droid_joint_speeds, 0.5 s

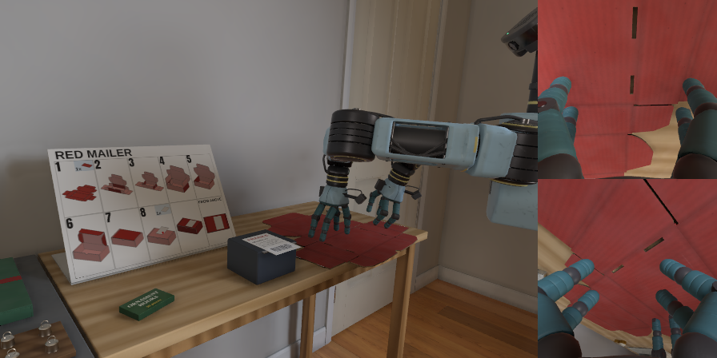R joints 82 40 -92 125 59 -85 -46, 432 -89 51, 36 1 -93, -63 74 -23, 63, tips 19 -40 125, 19 39 123, -19 39 123, -19 -39 123. L joints 95 29 -105 94 90 -80 -28, 489 105 39, 4 7 -100, 5 100 7, 112, tips 18 65 131, 19 -66 131, -19 -66 131, -19 65 131. Torso joints 581. Base. Camera 11 989 361, 62 -77 -18, -78 -63 4

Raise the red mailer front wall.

[0.07, -0.68, -0.39, 0.15, -0.20, -0.23, -0.33, 0.63, 0.000, 0.020, -0.017, 0.000, -0.020, -0.015, 0.000, -0.020, -0.015, 0.000, 0.020, -0.015, -0.08, -0.03, -0.05, -0.05, -0.06, 0.08, 0.00, 0.00, 0.000, 0.000, 0.000, 0.000, 0.000, 0.000, 0.000, 0.000, 0.000, 0.000, 0.000, 0.000, -0.003, 0.000, 0.000, 0.000]
